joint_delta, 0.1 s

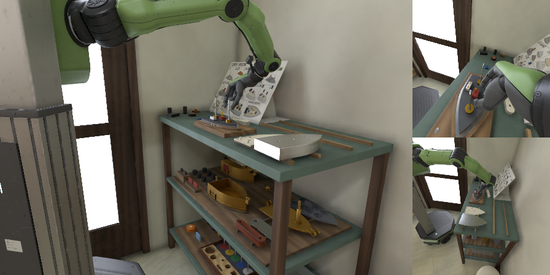R joints -49 112 68 67 95, 410 -463 899, -25 34 -91, 76 65 3, 20, tips 15 23 124, 15 71 126, 6 44 74, -10 40 66. Torso joints 621. Base. Camera -638 -583 1050, 95 19 -26, 20 -98 -1

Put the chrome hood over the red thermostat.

R516505480551518501t500500500i500500500m500500500r500500500 B500500500
